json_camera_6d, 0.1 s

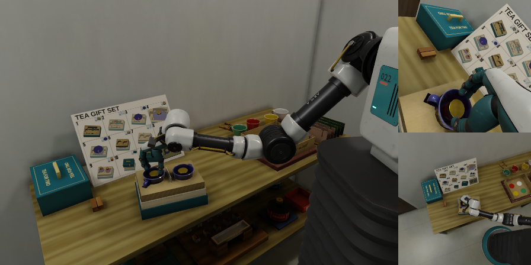R -164 126 980, 0 89 45, -85 -24 47, 42, tips 16 16 125, 24 71 125, 7 74 126, -10 42 56, -22 42 51. Base. Camera 673, -3 -90 -43
{"arm": {"position": [-0.164, 0.126, 0.980], "rotation": [-0.529, 0.382, -0.757, -0.848, -0.239, 0.472], "gripper": 0.042, "thumb": [0.016, 0.016, 0.125], "index": [0.024, 0.071, 0.125], "middle": [0.007, 0.074, 0.126], "ring": [-0.010, 0.042, 0.056], "little": [-0.022, 0.042, 0.051]}, "base": [0.000, 0.000, 0.000]}

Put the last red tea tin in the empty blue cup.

{"arm": {"position": [-0.164, 0.125, 0.980], "rotation": [-0.529, 0.383, -0.757, -0.849, -0.237, 0.473], "gripper": 0.038, "thumb": [0.015, 0.020, 0.124], "index": [0.024, 0.071, 0.125], "middle": [0.007, 0.074, 0.126], "ring": [-0.010, 0.041, 0.060], "little": [-0.022, 0.041, 0.055]}, "base": [0.000, 0.000, 0.000]}
